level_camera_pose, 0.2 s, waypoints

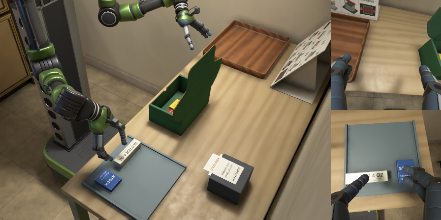R -143 864 681, 37 88 -30, -54 -6 -84, 66, tips 0 -42 145, 12 41 146, -12 42 147. L 176 819 1277, 59 66 -46, -55 -9 -83, 126, tips 0 75 145, 12 -74 147, -12 -74 147. Base. Camera 1830, 2 70 71, 100 -3 0
R464716420537588470446494416066t500500500i500500500m500500500 L544705569559566454445491417126t500500500i500500500m500500500 B500500500

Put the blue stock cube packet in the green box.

R457721409538587468445493417066m500499500
